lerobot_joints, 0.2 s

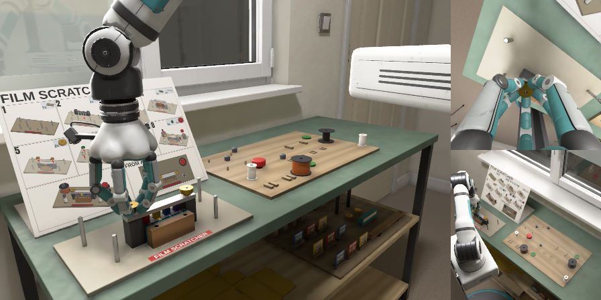R joints -70 54 84 0 42 163, 271 573 846, 0 0 -100, -5 -100 0, 20, tips 0 -19 146, 17 -6 147, 11 14 147, -10 14 147, -18 -6 146. Torso joints 734. Base. Camera -280 626 1103, 88 -37 -29, -39 -92 -2
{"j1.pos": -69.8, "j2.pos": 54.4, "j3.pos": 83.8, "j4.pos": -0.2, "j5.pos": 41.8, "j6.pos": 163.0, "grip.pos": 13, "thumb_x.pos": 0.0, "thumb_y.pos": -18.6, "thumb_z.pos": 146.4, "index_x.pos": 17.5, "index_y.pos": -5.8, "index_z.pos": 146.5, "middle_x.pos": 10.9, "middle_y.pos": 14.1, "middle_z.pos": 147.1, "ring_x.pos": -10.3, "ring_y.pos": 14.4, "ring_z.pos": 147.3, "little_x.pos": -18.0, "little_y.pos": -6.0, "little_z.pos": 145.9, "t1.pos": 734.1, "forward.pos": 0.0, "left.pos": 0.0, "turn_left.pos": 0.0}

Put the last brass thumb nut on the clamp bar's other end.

{"j1.pos": -69.7, "j2.pos": 54.5, "j3.pos": 83.6, "j4.pos": -0.1, "j5.pos": 41.9, "j6.pos": 167.3, "grip.pos": 3, "thumb_x.pos": 0.0, "thumb_y.pos": -2.9, "thumb_z.pos": 137.6, "index_x.pos": -1.6, "index_y.pos": 2.3, "index_z.pos": 134.5, "middle_x.pos": 0.5, "middle_y.pos": -4.5, "middle_z.pos": 134.3, "ring_x.pos": 2.1, "ring_y.pos": -3.9, "ring_z.pos": 134.4, "little_x.pos": -0.8, "little_y.pos": -2.2, "little_z.pos": 136.7, "t1.pos": 734.0, "forward.pos": -0.1, "left.pos": -0.2, "turn_left.pos": 0.0}
